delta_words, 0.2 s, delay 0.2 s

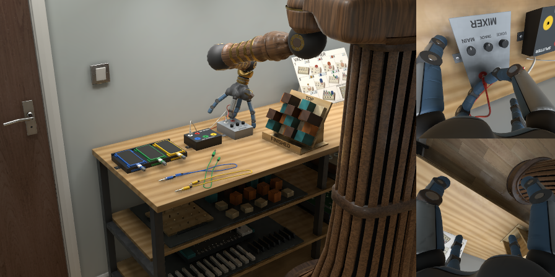R 885 655 2239, 0 100 0, -93 0 -38, 195, tips 0 -110 179, 109 0 179, 0 109 179, -109 0 179. L 110 880 2313, -27 95 -14, -30 -23 -93, 4, tips 0 11 163, 115 0 178, 0 -13 162, -116 0 177. Base. Camera 938, 0 39 92, 100 1 0

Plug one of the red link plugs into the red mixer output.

R right 0 tipaway 0t500500500i500500500m500500500r500500500 L down 3 near 1 tipaway 9 tipright 3 close 4t500485488i499500499m500523480r500500500 B500500500
